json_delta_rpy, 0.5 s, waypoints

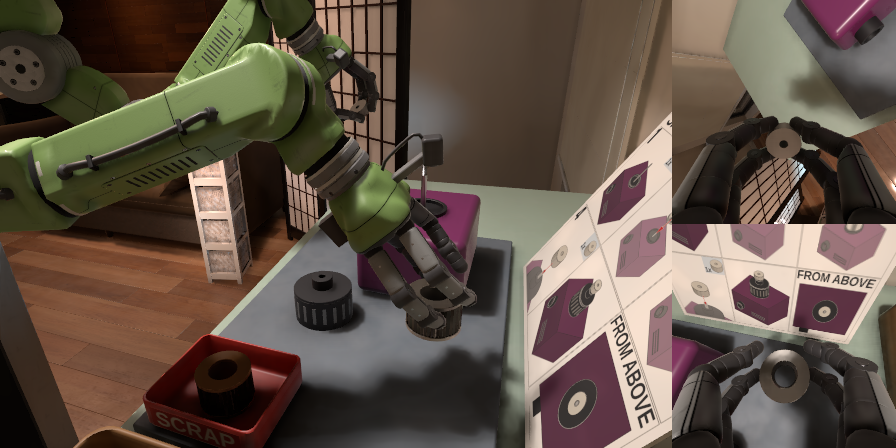R 697 25 128, 64 8 -76, 14 -99 1, 43, tips 18 -30 147, 18 30 146, -18 35 147, -18 -34 147. L 514 443 225, 45 40 -80, -59 -53 -60, 11, tips 19 13 145, 18 -14 145, -18 -13 145, -18 13 145. Base. Camera 705 -377 382, -26 87 -42, 96 27 -4

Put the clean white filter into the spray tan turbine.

{"right": {"position": {"x": -15.9, "y": 101.3, "z": 57.8}, "rotation": {"roll": 0.3, "pitch": 0.4, "yaw": 8.5}, "grip": 0.35, "thumb": {"thumb_x": 0.0, "thumb_y": -0.2, "thumb_z": 0.0}, "index": {"index_x": 0.0, "index_y": 0.2, "index_z": -0.2}, "middle": {"middle_x": 0.0, "middle_y": -14.8, "middle_z": -2.6}, "ring": {"ring_x": 0.0, "ring_y": 14.6, "ring_z": -3.1}}, "left": {"position": {"x": 0.0, "y": -0.6, "z": 0.0}, "rotation": {"roll": -0.4, "pitch": -0.1, "yaw": 0.0}, "grip": 0.00, "thumb": {"thumb_x": -0.6, "thumb_y": -11.3, "thumb_z": -5.2}, "index": {"index_x": 6.0, "index_y": 19.0, "index_z": -9.0}, "middle": {"middle_x": 5.5, "middle_y": 19.0, "middle_z": -9.6}, "ring": {"ring_x": 6.0, "ring_y": -21.0, "ring_z": -11.0}}, "base": {"forward": 0.3, "left": 0.0, "turn_left": 0.0}}
